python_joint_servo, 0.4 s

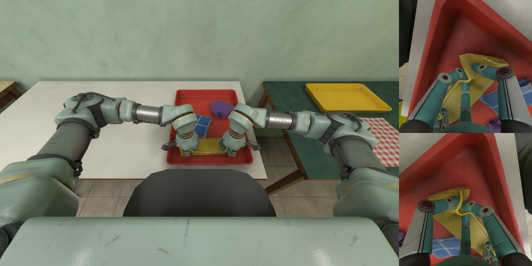R joints 68 37 -86 122 -147 111 108, 389 -140 30, 0 0 -100, -50 86 0, 16, tips 0 -22 145, -2 0 144, -20 12 145. L joints 76 23 -96 116 -139 103 123, 388 51 30, 0 0 -100, 50 87 0, 16, tips 0 23 145, -2 0 144, -21 -12 145. Torso joints 333. Base. Head 0 54. Camera 98 -1 587, 58 0 -82, 0 -100 0
right.servo_j([1.179, 0.649, -1.496, 2.131, -2.560, 1.942, 1.876])
right.gripper.move(0.016)
right.move_thumb(0.000, -0.022, 0.145)
right.move_index(-0.002, 0.000, 0.144)
right.move_middle(-0.020, 0.012, 0.145)
left.servo_j([1.326, 0.398, -1.681, 2.027, -2.431, 1.792, 2.140])
left.gripper.move(0.016)
left.move_thumb(0.000, 0.023, 0.145)
left.move_index(-0.002, 0.000, 0.144)
left.move_middle(-0.021, -0.012, 0.145)
torso.move(0.333)
base.move(0.000, 0.000, 0.000)
head.move(0.001, 0.950)

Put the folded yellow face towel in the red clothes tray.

right.servo_j([1.188, 0.653, -1.493, 2.149, -2.554, 1.956, 1.883])
right.gripper.move(0.061)
right.move_thumb(0.000, -0.040, 0.147)
right.move_index(0.031, 0.018, 0.147)
right.move_middle(-0.035, 0.020, 0.147)
left.servo_j([1.335, 0.400, -1.676, 2.041, -2.423, 1.806, 2.145])
left.gripper.move(0.061)
left.move_thumb(0.000, 0.040, 0.147)
left.move_index(0.032, -0.018, 0.147)
left.move_middle(-0.034, -0.020, 0.147)
